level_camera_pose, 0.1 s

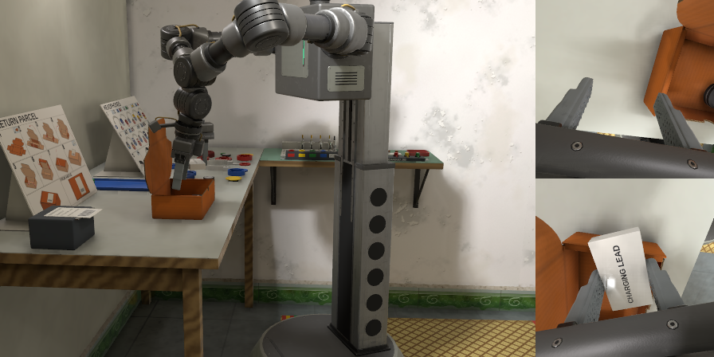R -221 338 1738, 1 100 1, 95 -1 30, 47. L -226 329 1457, -20 97 12, 6 -11 99, 70. Base. Camera 459, 0 22 98, 100 0 0
R445584685501600501595499530047 L443582614480597512506489599070 B500500500

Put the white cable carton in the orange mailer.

R444584667500600500600500506044
